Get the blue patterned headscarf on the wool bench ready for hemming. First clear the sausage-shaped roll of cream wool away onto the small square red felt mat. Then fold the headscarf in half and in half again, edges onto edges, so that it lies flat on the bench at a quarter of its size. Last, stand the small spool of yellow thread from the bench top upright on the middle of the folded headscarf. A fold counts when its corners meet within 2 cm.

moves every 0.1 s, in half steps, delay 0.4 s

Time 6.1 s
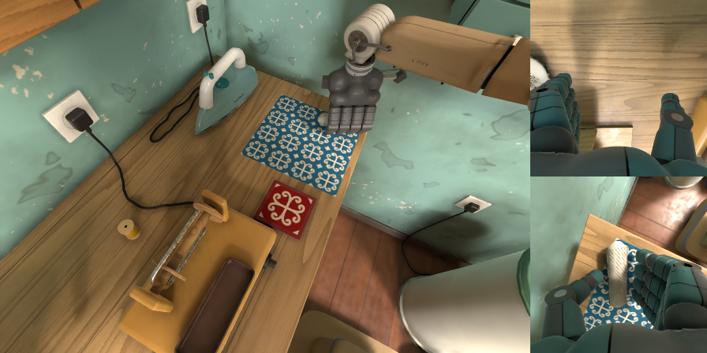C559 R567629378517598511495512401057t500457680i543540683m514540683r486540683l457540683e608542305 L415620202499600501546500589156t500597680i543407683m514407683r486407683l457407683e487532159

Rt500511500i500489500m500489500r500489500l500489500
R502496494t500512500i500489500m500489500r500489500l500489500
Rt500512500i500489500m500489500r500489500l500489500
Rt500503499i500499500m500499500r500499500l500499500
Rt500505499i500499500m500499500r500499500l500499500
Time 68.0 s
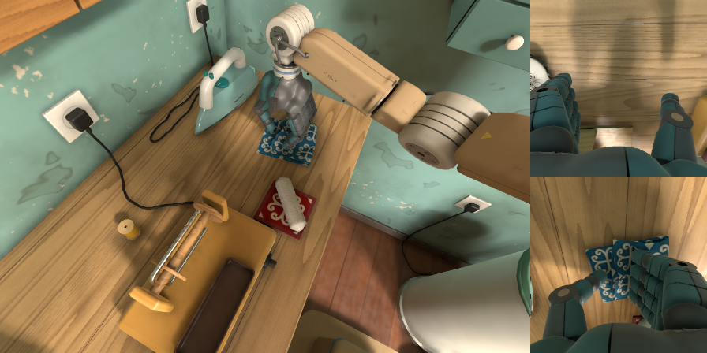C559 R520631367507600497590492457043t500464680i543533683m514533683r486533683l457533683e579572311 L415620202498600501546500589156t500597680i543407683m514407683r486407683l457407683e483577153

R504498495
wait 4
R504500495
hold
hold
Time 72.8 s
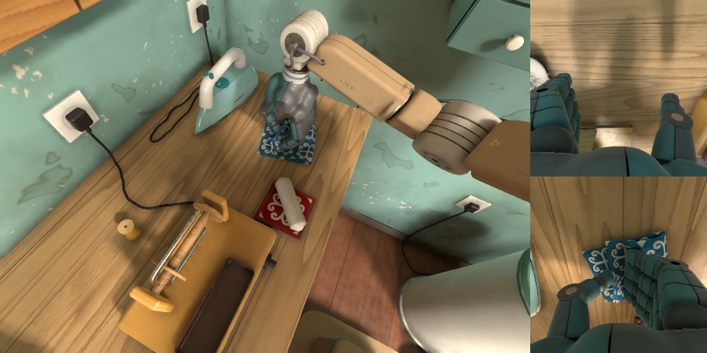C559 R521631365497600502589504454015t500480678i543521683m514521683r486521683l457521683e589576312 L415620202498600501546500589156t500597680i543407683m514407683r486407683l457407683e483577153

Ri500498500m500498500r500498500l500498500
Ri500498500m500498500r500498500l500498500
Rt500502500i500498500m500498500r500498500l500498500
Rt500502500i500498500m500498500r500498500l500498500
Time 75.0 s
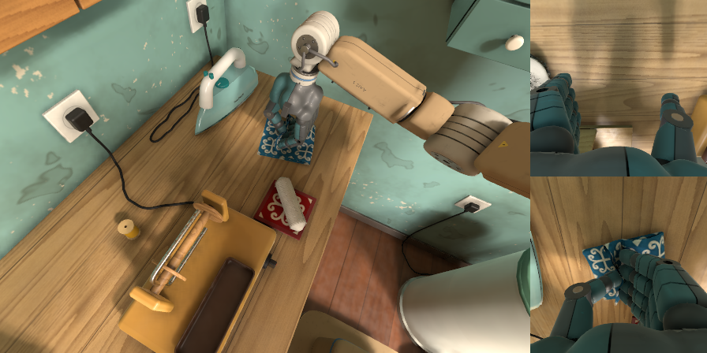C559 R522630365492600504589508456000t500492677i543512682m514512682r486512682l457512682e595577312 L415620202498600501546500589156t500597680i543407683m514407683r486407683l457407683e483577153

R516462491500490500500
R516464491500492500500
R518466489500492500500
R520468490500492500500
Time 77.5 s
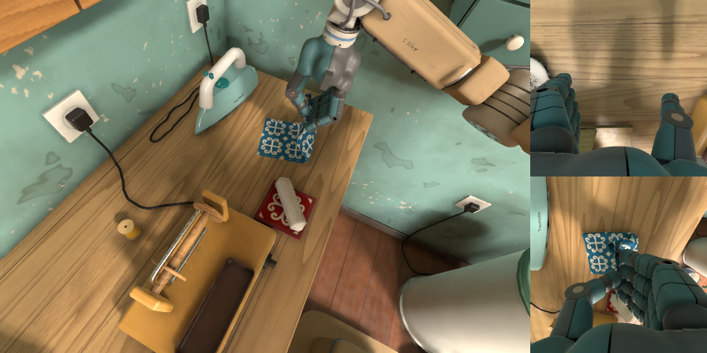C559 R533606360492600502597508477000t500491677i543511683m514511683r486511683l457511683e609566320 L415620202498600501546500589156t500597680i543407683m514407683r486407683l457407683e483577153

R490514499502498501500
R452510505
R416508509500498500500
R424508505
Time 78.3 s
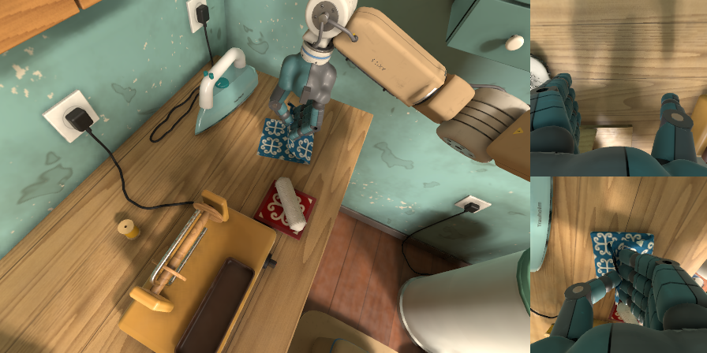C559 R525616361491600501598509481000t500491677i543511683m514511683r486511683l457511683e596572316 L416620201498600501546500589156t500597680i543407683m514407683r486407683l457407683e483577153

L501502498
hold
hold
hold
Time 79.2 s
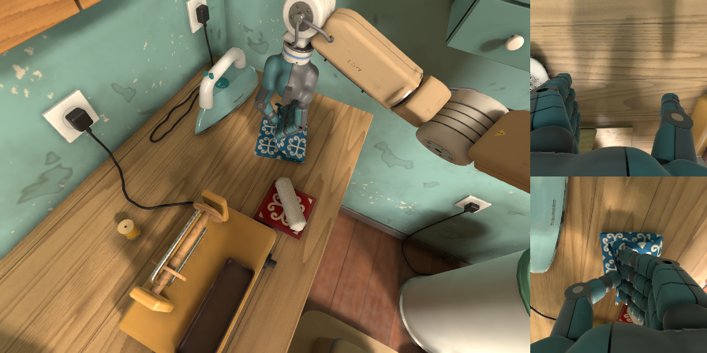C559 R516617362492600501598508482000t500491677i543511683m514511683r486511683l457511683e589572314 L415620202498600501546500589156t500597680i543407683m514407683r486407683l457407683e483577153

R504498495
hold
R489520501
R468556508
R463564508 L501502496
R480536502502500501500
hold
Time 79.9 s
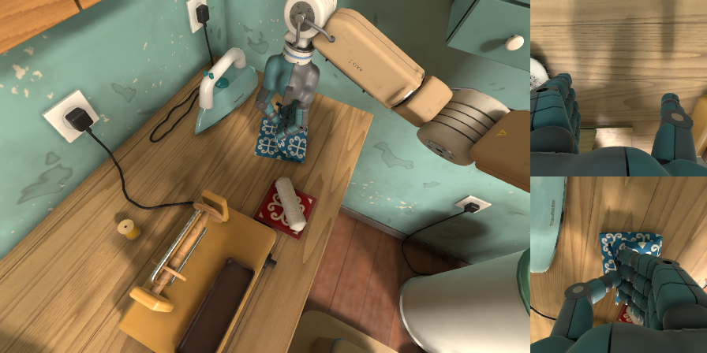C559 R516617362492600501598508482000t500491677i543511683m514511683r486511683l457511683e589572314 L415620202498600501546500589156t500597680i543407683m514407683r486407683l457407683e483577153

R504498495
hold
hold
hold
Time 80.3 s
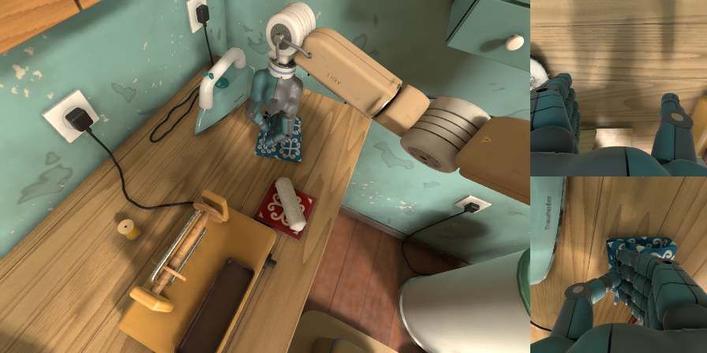C559 R510628364492600500598508482000t500491677i543511683m514511683r486511683l457511683e582574311 L415620202498600501546500589156t500597680i543407683m514407683r486407683l457407683e483577153

hold
hold
R502498494
hold
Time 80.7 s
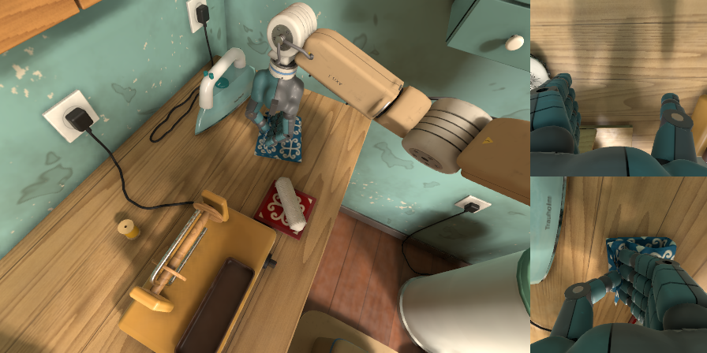C559 R511628364492600501598508482000t500491677i543511683m514511683r486511683l457511683e582574311 L415620201498600501546500589156t500597680i543407683m514407683r486407683l457407683e483577153

R501498496
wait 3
R503502499t500505498i500496499m500496499r500496499l500496499
R504504501t500510496i500494498m500494498r500494498l500494498
R504504499t500511495
R504502499
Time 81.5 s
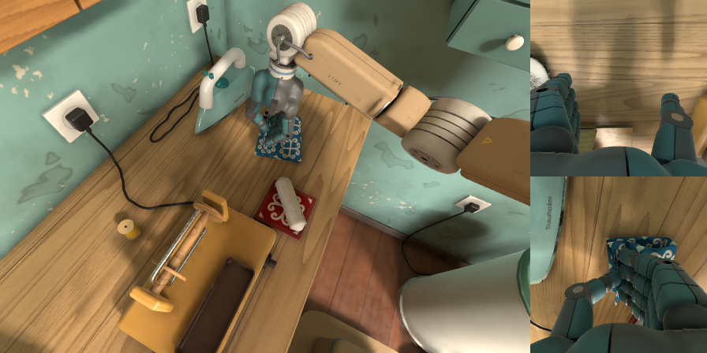C559 R510628364492600501598508482000t500491677i543511683m514511683r486511683l457511683e582574311 L415620202498600501546500589156t500597680i543407683m514407683r486407683l457407683e483577153

R501500498t500506497i500496498m500496498r500496498l500496498
R497498497t500498501i500501500m500501500r500501500l500501500
R495498496t500490503i500506501m500506501r500506501l500506501
R497498497i500504500m500504500r500504500l500504500
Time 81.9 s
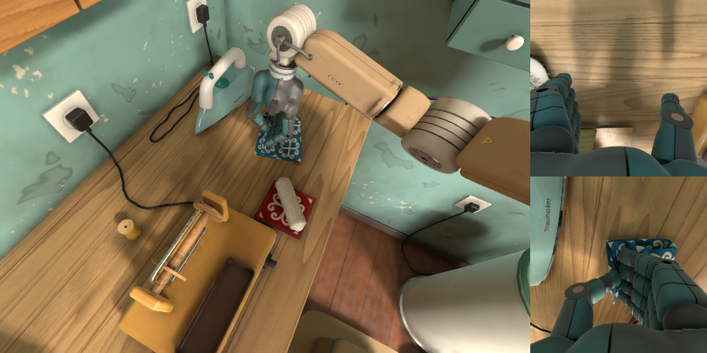C559 R511629365492600501598508482000t500491677i543511683m514511683r486511683l457511683e582574311 L415620202498600501546500589156t500597680i543407683m514407683r486407683l457407683e483577153

R497498497t500486502i500507500m500508500r500508500l500507500
R497498497t500494501i500502500m500502500r500502500l500502500
R498496495t500492500i500506500m500506500r500506500l500506500
R498492495t500496500i500503500m500503500r500503500l500503500
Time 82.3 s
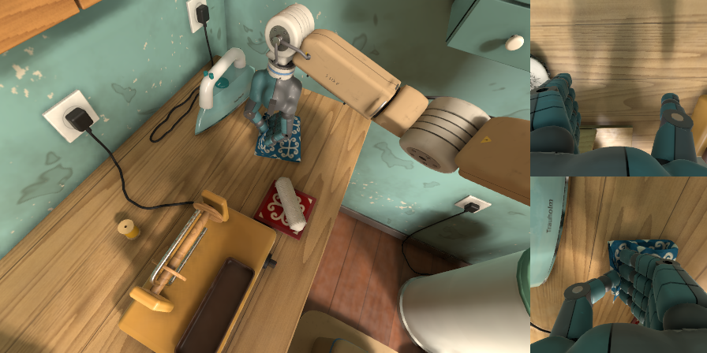C559 R510629366492600501598508482000t500488679i543514683m514514683r486514683l457514683e581573311 L415620202498600501546500589156t500597680i543407683m514407683r486407683l457407683e483577153

R497486497t500493500i500507500m500507500r500507500l500507500
R497480497t500497500i500502500m500502500r500502500l500502500
R497472497t500493500i500506500m500506500r500506500l500506500
R497464497t500497500i500502500m500502500r500502500l500502500
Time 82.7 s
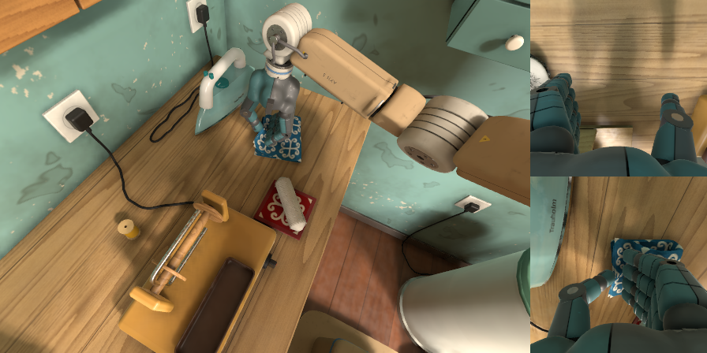C559 R509628366492600501598508482015t500479680i543519683m514519683r486519683l457519683e579573311 L415620202498600501546500589156t500597680i543407683m514407683r486407683l457407683e483577153

R497458497t500493500i500506500m500506500r500506500l500506500
R499456497
R508458494
R520466492
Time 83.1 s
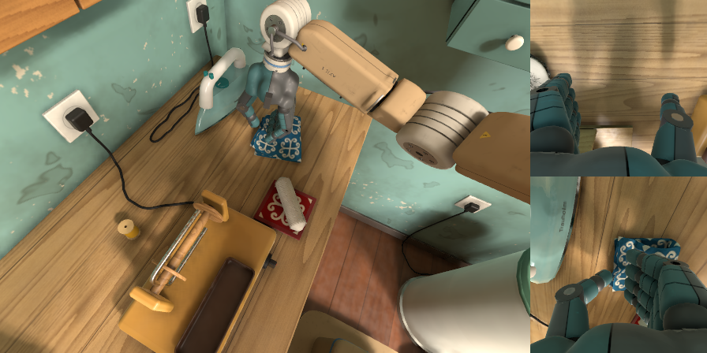C559 R507624366492600501598508482025t500473680i543524683m514524683r486524683l457524683e578571311 L415620202498600501546500589156t500597680i543407683m514407683r486407683l457407683e483577153

R523478493
R519488494
R512494496
hold
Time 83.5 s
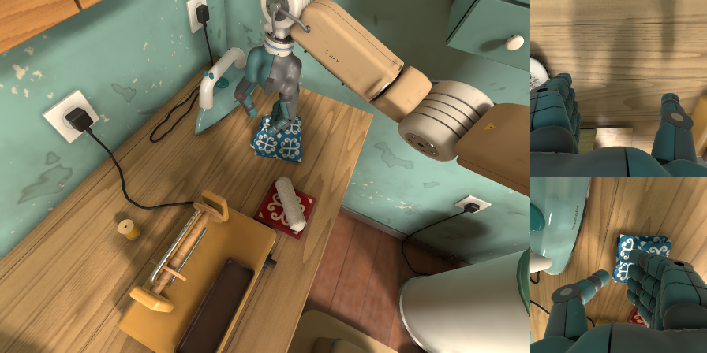C559 R508615366492600502598509482035t500468680i543529683m514529683r486529683l457529683e578568313 L415620202498600501546500589156t500597680i543407683m514407683r486407683l457407683e483577153

hold
R510500495501500503500
R523502495502500507500
R539506499502500511500
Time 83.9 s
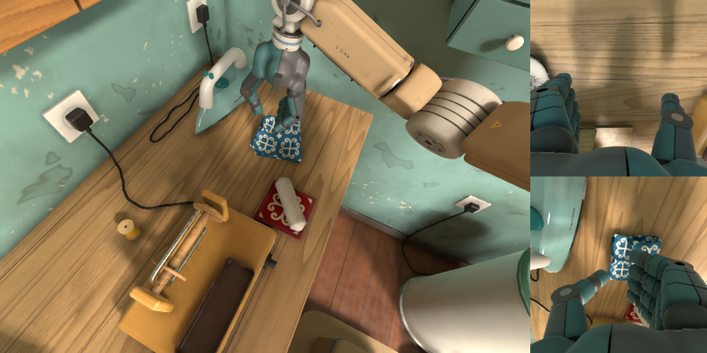C559 R511613365491600502598509482036t500468680i543529683m514529683r486529683l457529683e582568314 L415620202498600501546500589156t500597680i543407683m514407683r486407683l457407683e483577153

R549508500503500516500
R552510497502500518500
R546514495501498515500
R535516495501498509500
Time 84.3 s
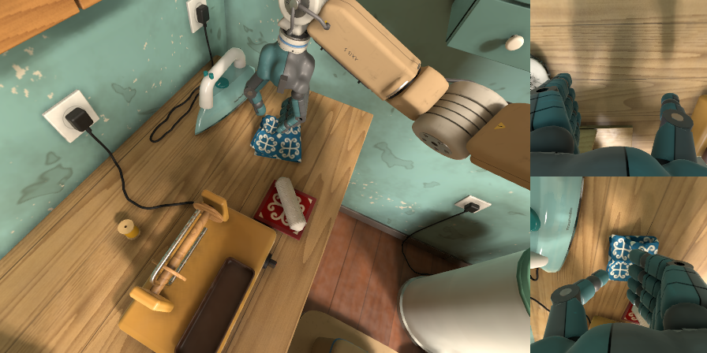C559 R513613365490599502598511482036t500467680i543529683m514529683r486529683l457529683e586569315 L415620202498600501546500589156t500597680i543407683m514407683r486407683l457407683e483577153

R525520496501500504500
R516520497
R510520497
R506518496
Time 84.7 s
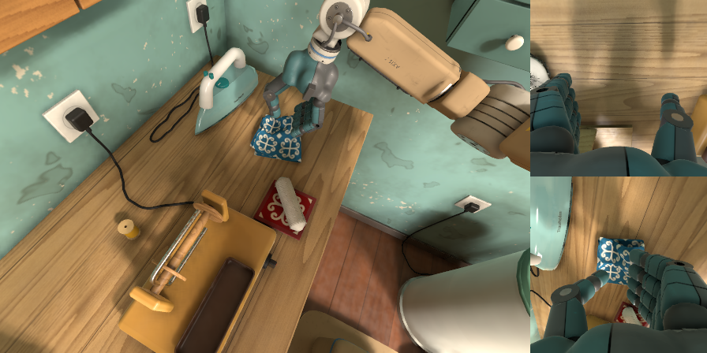C559 R523616365478597504596523483036t500467680i543529683m514529683r486529683l457529683e606571317 L416620201498600501546500589156t500597680i543407683m514407683r486407683l457407683e483577153

R504518495
R506516496
R506516496
R505514498
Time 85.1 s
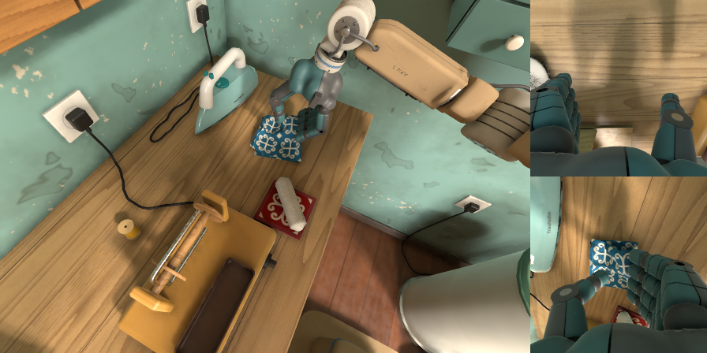C559 R526621365476597504596524483036t500467680i543529683m514529683r486529683l457529683e612572317 L415620202498600501546500589156t500597680i543407683m514407683r486407683l457407683e483577153

R505512498
R508510496
R508510496
R506510496
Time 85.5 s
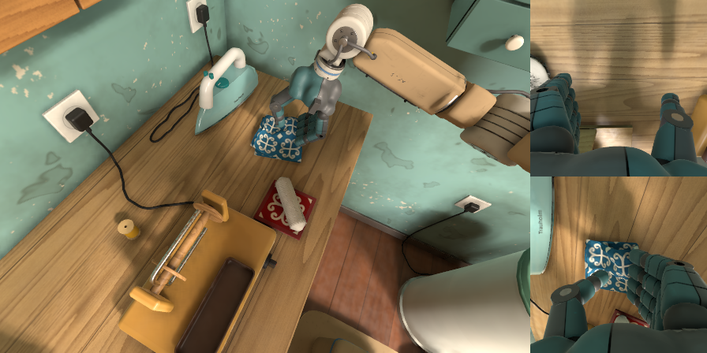C559 R527624365476597504596524483036t500467680i543529683m514529683r486529683l457529683e612574316 L415620202498600501546500589156t500597680i543407683m514407683r486407683l457407683e483577153

R506510496
R506510496
R505508498
R503504497
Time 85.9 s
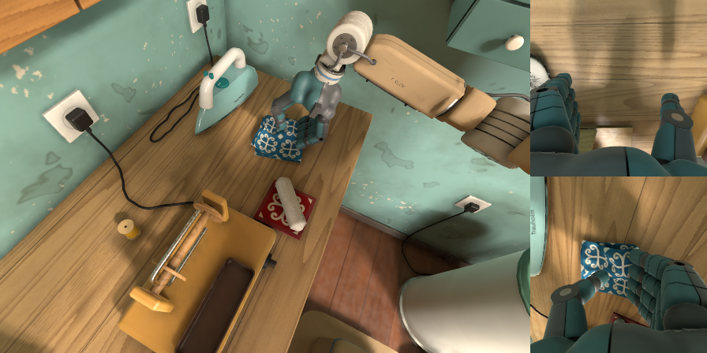C559 R528627365476597504596524483036t500467680i543529683m514529683r486529683l457529683e613575315 L415620202498600501546500589156t500597680i543407683m514407683r486407683l457407683e483577153

R503500497
hold
hold
hold
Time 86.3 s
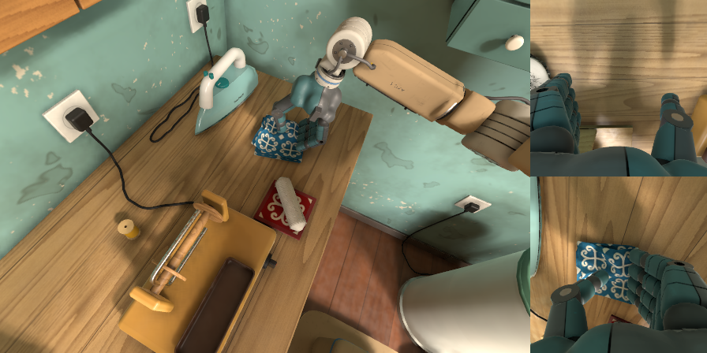C559 R528630365477597504596524483036t500467680i543529683m514529683r486529683l457529683e614576314 L415620202498600501546500589156t500597680i543407683m514407683r486407683l457407683e483577153

hold
R501494496
R501488498
R498478499
R496468499
R490464503
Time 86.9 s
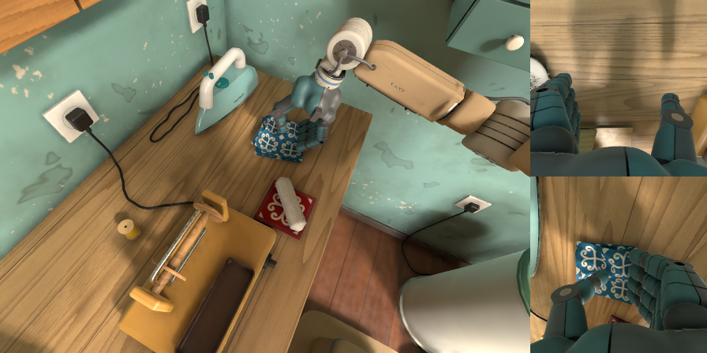C559 R529630365477597504596524483036t500467680i543529683m514529683r486529683l457529683e614576314 L415620202498600501546500589156t500597680i543407683m514407683r486407683l457407683e483577153

R483464507
R474470508
R470478509
R477488507
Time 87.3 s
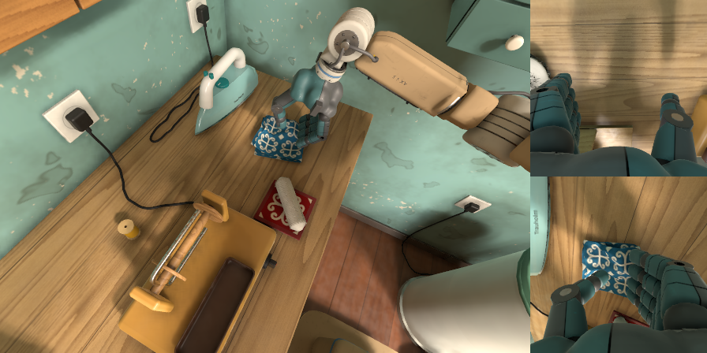C559 R528625365476597504596524483036t500467680i543529683m514529683r486529683l457529683e614574316 L415620202498600501546500589156t500597680i543407683m514407683r486407683l457407683e483577153

R484494503
hold
hold
R501498496
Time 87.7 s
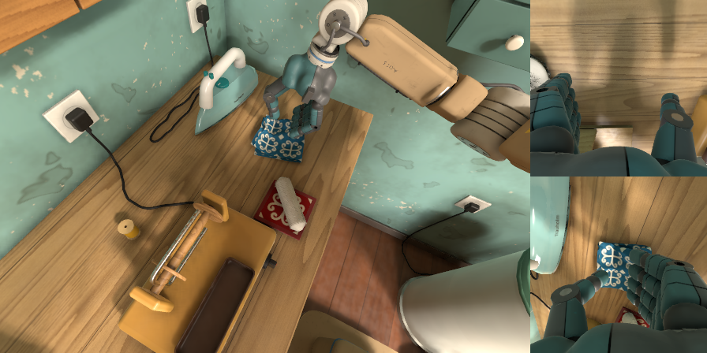C559 R522619368476597504596524483036t500467680i543529683m514529683r486529683l457529683e606572317 L415620202498600501546500589156t500597680i543407683m514407683r486407683l457407683e483577153

hold
hold
hold
R493498502
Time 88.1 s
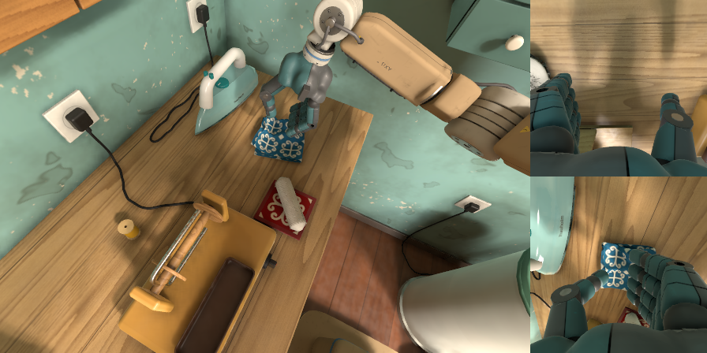C559 R520619368477597504596524483036t500467680i543529683m514529683r486529683l457529683e603571317 L416620202498600501546500589156t500597680i543407683m514407683r486407683l457407683e483577153

R483498507
R470496513
R461498516
R454500516
R455504514
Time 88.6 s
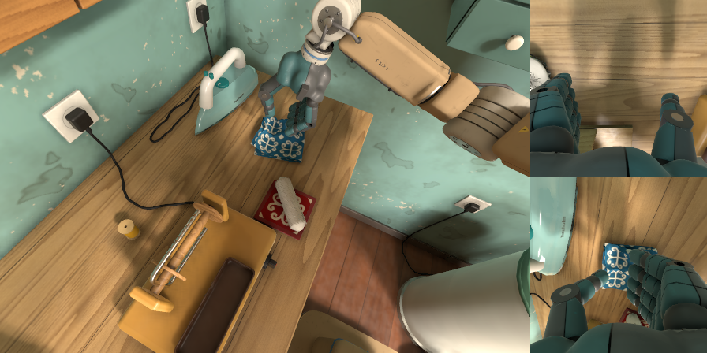C559 R519618369476597504596524483036t500467680i543529683m514529683r486529683l457529683e602571317 L416620201498600501546500589156t500597680i543407683m514407683r486407683l457407683e483577153

R466510507
R478518501
R489524496
R496524492
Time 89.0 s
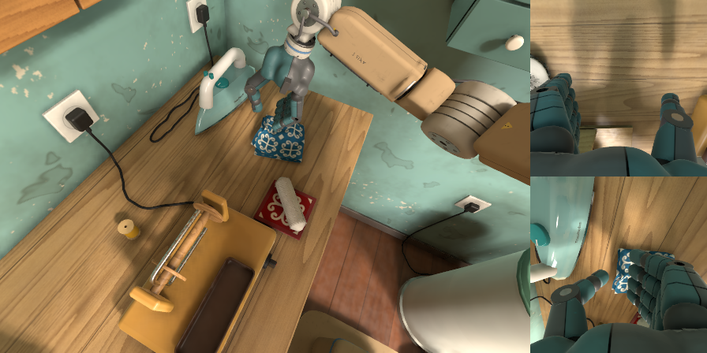C559 R510619373477597504596524483036t500467680i543529683m514529683r486529683l457529683e590570316 L415620202498600501546500589156t500597680i543407683m514407683r486407683l457407683e483577153

R499524489
R503522492
R503518492
R503516492
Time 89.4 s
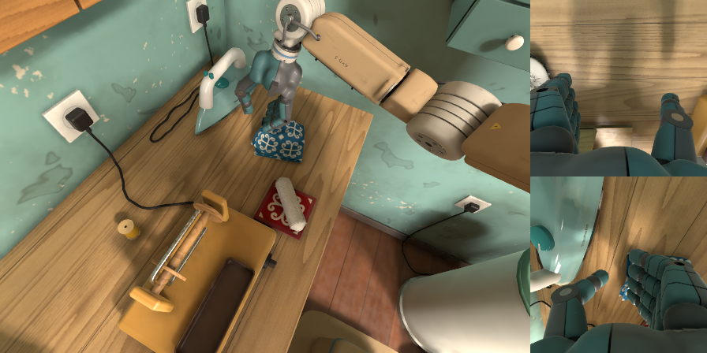C559 R505623374477597504596523483036t500467680i543529683m514529683r486529683l457529683e582569314 L415620202498600501546500589156t500597680i543407683m514407683r486407683l457407683e483577153

R503510492
R505506493
hold
hold
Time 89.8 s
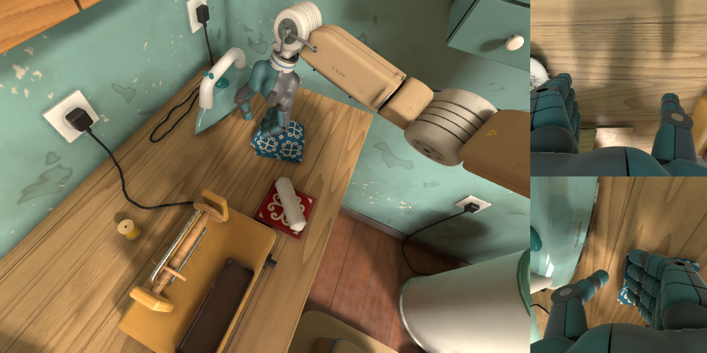C559 R504628373477597504596524483036t500467680i543529683m514529683r486529683l457529683e582571313 L415620202498600501546500589156t500597680i543407683m514407683r486407683l457407683e483577153

hold
R501498496
hold
R502500494
